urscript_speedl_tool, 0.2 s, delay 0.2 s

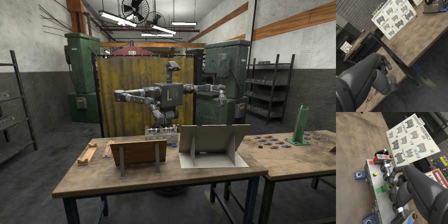R -65 449 1236, 0 100 0, 80 0 -60, 0, tips 10 35 108, 25 55 109, 7 45 69, -10 42 61, -22 40 55. L 536 386 1596, -1 100 -7, 11 7 99, 12, tips 17 -28 107, 18 -66 108, 6 -43 74, -10 -40 66, -22 -39 60. Base. Camera 590, 0 26 97, 100 1 0

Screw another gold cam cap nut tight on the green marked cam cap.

speedl(in_tool([-0.002, 0.000, 0.001, 0.00, 0.00, 0.00]), a=5) # right
rq_move(255) # right
set_thumb([0.005, 0.000, -0.001]) # right
set_index([-0.006, 0.005, -0.001]) # right
set_middle([0.000, 0.000, 0.000]) # right
set_ring([0.000, 0.000, 0.000]) # right
set_little([0.000, 0.000, 0.000]) # right
speedl(in_tool([0.001, -0.001, 0.000, 0.00, 0.00, 0.00]), a=5) # left
rq_move(222) # left
set_thumb([0.000, 0.000, 0.000]) # left
set_index([0.000, 0.000, 0.000]) # left
set_middle([0.000, 0.000, 0.000]) # left
set_ring([0.000, 0.000, 0.000]) # left
set_little([0.000, 0.000, 0.000]) # left
set_base([0.000, 0.000, 0.00])
